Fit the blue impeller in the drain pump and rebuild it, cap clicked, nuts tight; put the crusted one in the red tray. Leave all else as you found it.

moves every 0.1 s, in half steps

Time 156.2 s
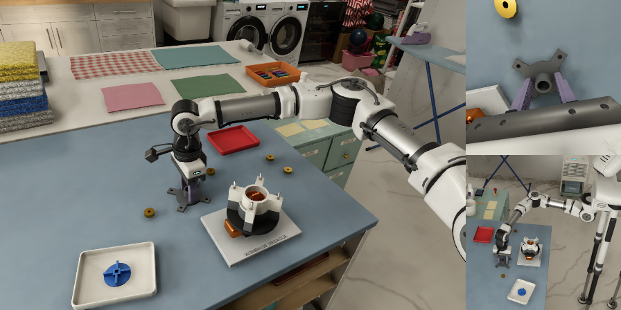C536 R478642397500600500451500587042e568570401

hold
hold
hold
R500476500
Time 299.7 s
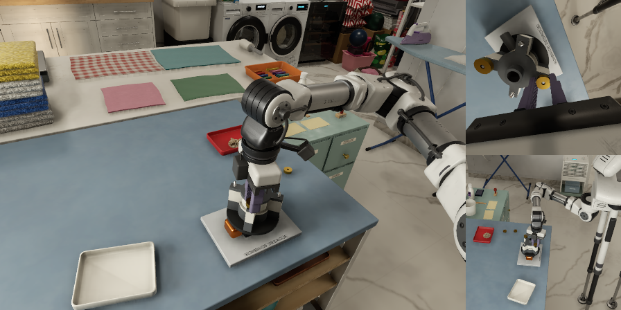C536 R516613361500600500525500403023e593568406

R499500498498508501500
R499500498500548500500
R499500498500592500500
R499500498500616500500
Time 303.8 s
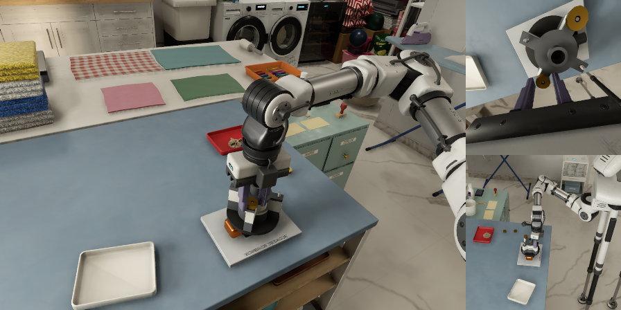C536 R516613360500600500588500548033e596556404

R500500500500388500500
R500502500500390500500
R500500500500390500500
R499500498500388500500
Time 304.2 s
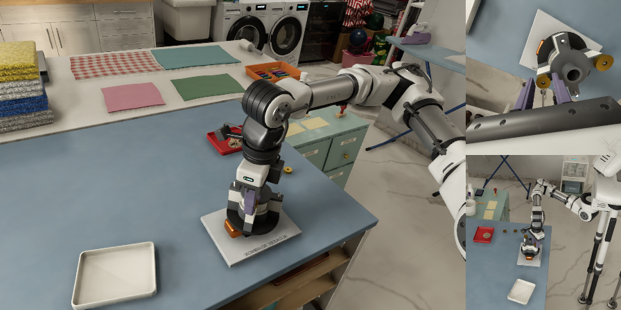C536 R516613360500600500529500596033e595562405

R500500500498388501500e495534504
R500502500498388501500
R498500501500388500500
R500500500500388500500e499486498
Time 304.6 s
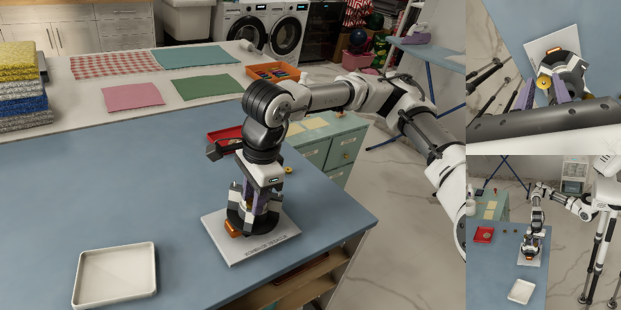C536 R516613361500600500452500588033e593568406

R500500500500388500500
R500500500500390500500
R499500498498388501500e499516502
R500500500498388501500e504488499
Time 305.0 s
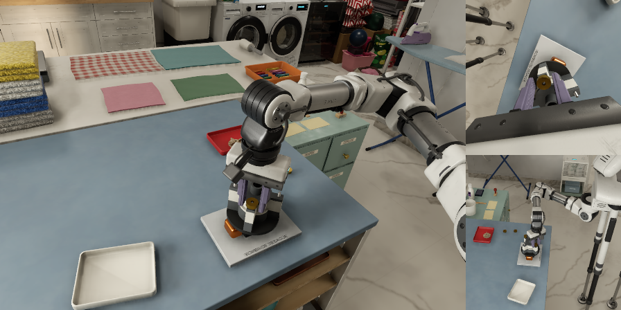C536 R516613360500600500404500528033e593568406

R500500500500396500500
R500500500500432500500
R500500500
R501500502500496500500
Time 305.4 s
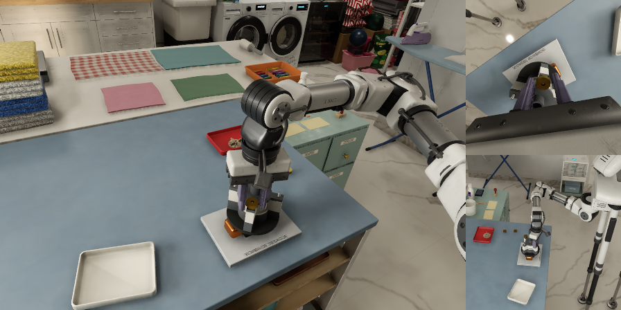C536 R516613360500600500402500479033e594567406

R500500500500500500467
R500500500
R500500500
hold
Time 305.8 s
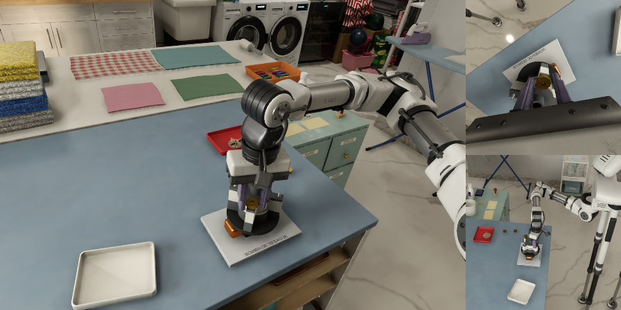C536 R516613360500600500402500479033e594567406

hold
hold
R500500500500508500500
R500500500500546500500
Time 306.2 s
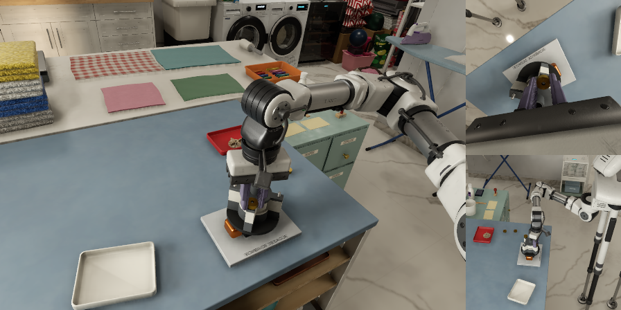C536 R516613360500600500402500480023e594567406

R500500500502588499500
R500500500502612499500
R500500500502616499500
R502500499502616499500
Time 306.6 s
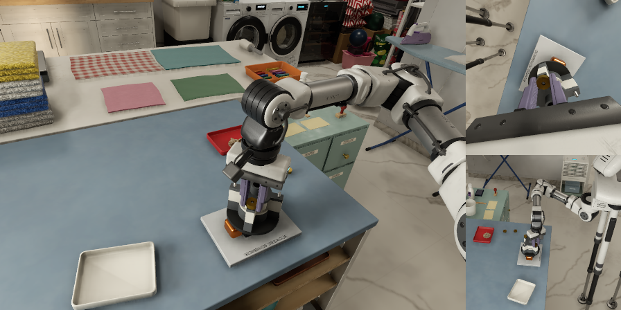C536 R516613360500600500412500548023e595562405

R502500499502616499500
R502500499500618500500
R502500499499618498500
R502500499499618498500
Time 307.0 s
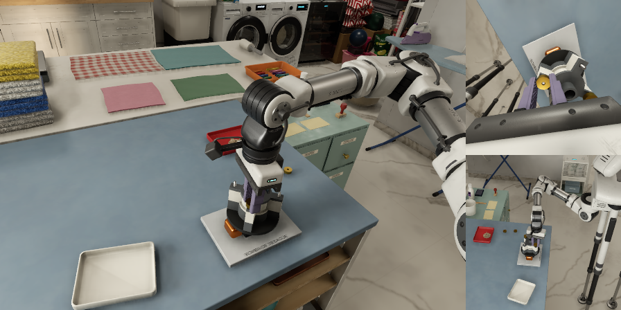C536 R516613361500600500475500597023e596555404

R502500499499616498500
R502500499499616498500
R502500499499616498500e503464489
R502500499499618498500e499494498
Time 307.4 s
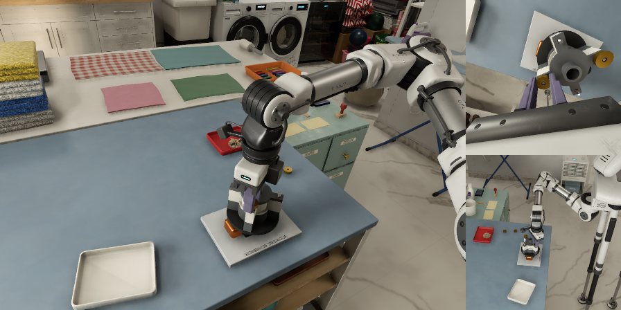C536 R516613361499600500554500584023e597547402

R502500499499618498500e500500500
R501500498499618498500e499506502
R501500498499614498500e498502501
R501500498499600498500
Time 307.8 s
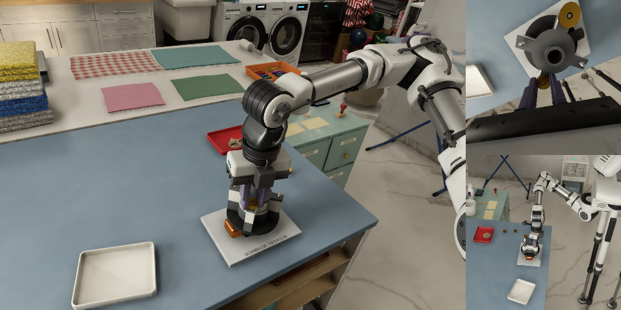C536 R516613361499600500598501518023e597548402

R501500498499584498500e501484496
R501500498499576498500e498500501
R501500498499574498500e497514505
R501500498500574500500
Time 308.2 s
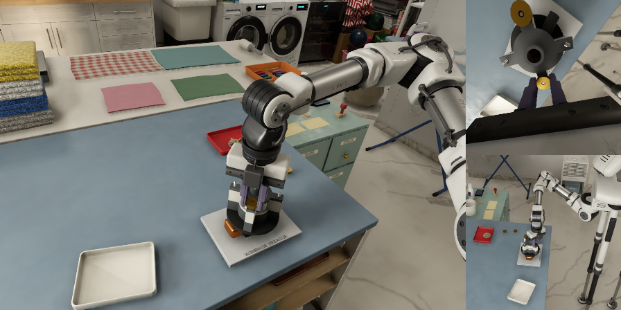C536 R516613361500600500595500470023e597547402

R501500498500570500500
R499500498500548500500
hold
hold
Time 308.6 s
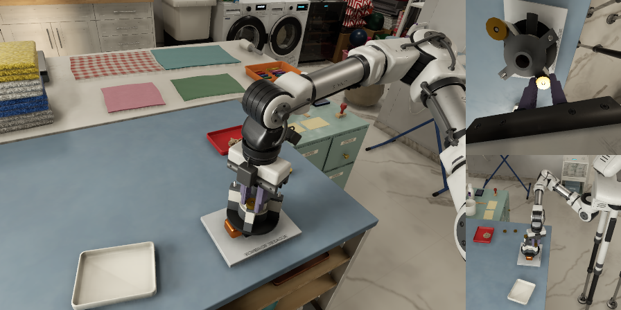C536 R516613361500600501577501437023e597544401

hold
R502498499498504501513
hold
hold
R502498499499504498500
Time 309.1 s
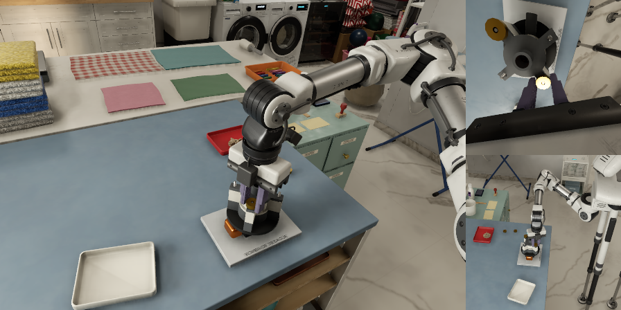C536 R516613360500600500577500436033e597544401

R500500500
hold
hold
hold
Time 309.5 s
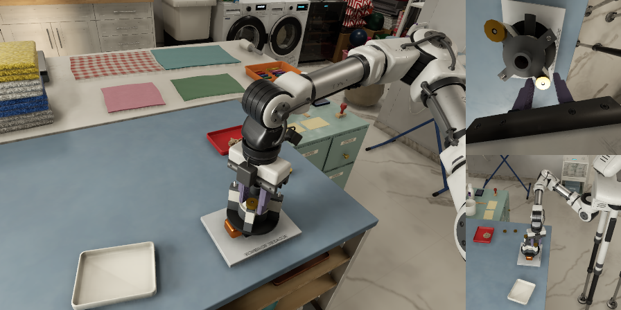C536 R516613360500600500576500435036e597544401

R500480500e502500499
R502464506500494500504
R514460529500464500500
R528468557500432500500
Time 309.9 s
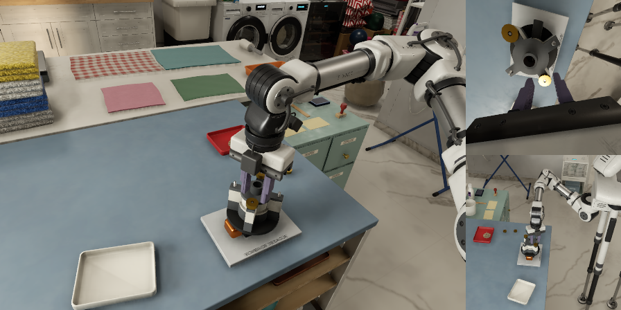C536 R518606364500600500585500448036e599544401

R541482582500416500500
R549494592500412500500e575556510
R550502598500410500500
R550502598500410500500
